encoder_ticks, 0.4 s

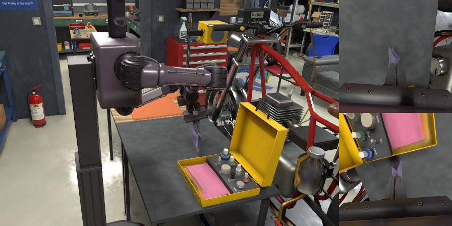R joints 86 12 -109 98 -72 -20 96, 442 -7 170, 22 -4 -97, -96 18 -23, 3. L joints 1 -8 7 109 -30 -98 -79, 482 193 169, 22 -5 -97, 96 -18 22, 2. Torso joints 889. Base. Camera -145 -1236 897, 30 86 -42, 95 -32 2
3029,2188,812,3161,1226,1825,3143,3,2059,1952,2125,3293,1702,931,1149,2,889,0,0,2048

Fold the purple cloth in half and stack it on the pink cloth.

3029,2188,812,3162,1224,1825,3144,5,2058,1953,2125,3294,1702,932,1149,0,889,0,-1,2048
